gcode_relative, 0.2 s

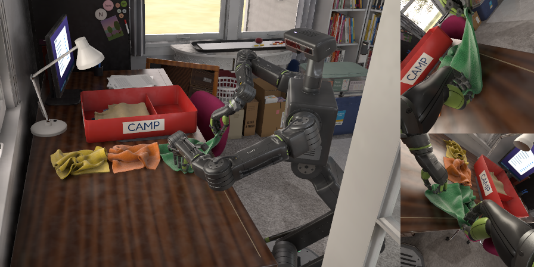R 364 -112 129, -3 0 -100, 100 -8 -3, 2, tips 17 42 123, 21 59 126, 4 58 125, -13 52 122, -28 54 110. L 482 37 15, 1 -4 -100, -6 100 -4, 8, tips 16 -40 120, 21 -62 123, 4 -65 124, -12 -64 122, -28 -66 110. Base. Camera 184 1517 956, 14 -88 -45, -98 -18 5

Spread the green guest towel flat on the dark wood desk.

T1 G91 G1 X0.0 Y0.0 Z0.0 A0.0 B0.0 C0.0 S0.0
T2 G91 G1 X0.0 Y0.0 Z0.0 A0.0 B0.0 C0.0 S2.5
T2 M100 (thumb) 0.0 -1.0 0.2
T2 M100 (index) 0.0 1.0 -0.3
T2 M100 (middle) 0.0 0.9 0.0
T2 M100 (ring) 0.0 1.3 0.0
T2 M100 (little) 0.5 1.2 0.0
